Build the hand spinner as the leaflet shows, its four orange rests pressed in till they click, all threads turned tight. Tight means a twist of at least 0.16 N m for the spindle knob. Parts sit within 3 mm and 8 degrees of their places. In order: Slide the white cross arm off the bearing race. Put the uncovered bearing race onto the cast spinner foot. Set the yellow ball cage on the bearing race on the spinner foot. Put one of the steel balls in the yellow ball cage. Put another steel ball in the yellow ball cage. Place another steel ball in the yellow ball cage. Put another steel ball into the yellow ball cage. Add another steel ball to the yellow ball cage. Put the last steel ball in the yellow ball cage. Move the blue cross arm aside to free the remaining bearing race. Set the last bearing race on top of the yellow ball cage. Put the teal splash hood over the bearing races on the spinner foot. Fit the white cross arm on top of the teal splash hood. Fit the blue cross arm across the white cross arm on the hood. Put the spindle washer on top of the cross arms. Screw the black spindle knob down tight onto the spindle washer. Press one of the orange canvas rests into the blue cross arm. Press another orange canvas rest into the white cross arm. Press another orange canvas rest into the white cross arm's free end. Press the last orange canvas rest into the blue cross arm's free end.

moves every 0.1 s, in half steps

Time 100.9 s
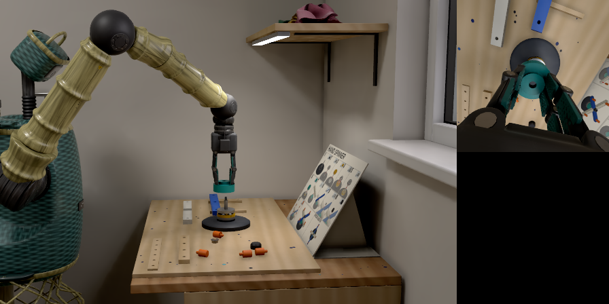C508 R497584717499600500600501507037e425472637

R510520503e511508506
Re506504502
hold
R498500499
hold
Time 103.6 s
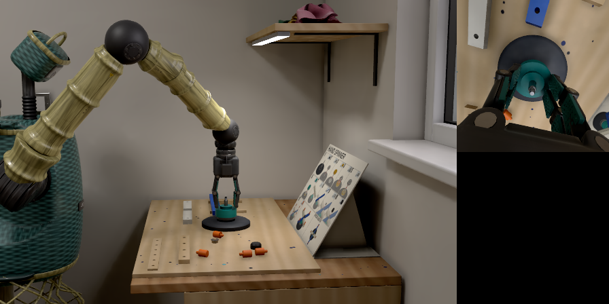C508 R497602718499600500600501506050e433478642

R488440513e473478492
R475432526e468472502
R458448548e468472521
R442472566e473474538
R434492576e479480548
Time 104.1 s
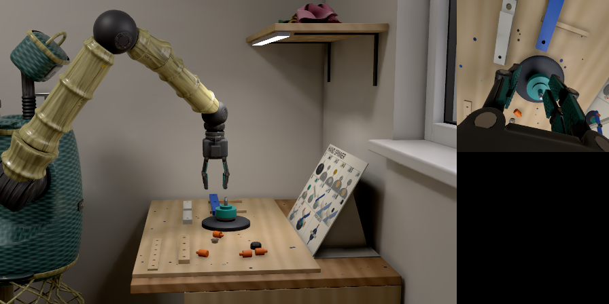C508 R487589729500600500600500506050e425471645

R432498575500500500500e481482553
R432500575e481484553
R430502575e481486555
R436514570e486492557
R442526564e493498556
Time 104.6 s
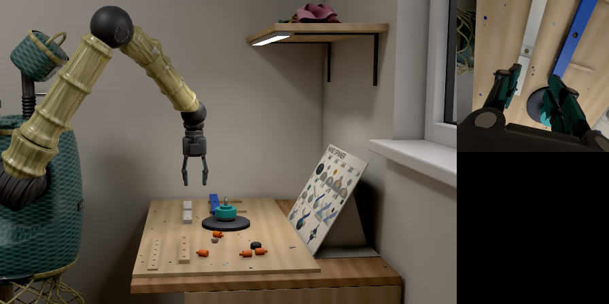C508 R469591749500600500600500506050e420467660

R455546549e504506554
R468560534e514514548
R484566518e519518540
R493562508e521520532
R497546501e519516521
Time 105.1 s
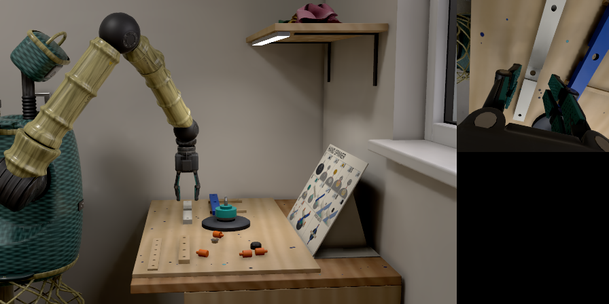C508 R463606755500600500600500506050e423470673

R500528500e511510512
R500514500
hold
hold
hold
R500510500
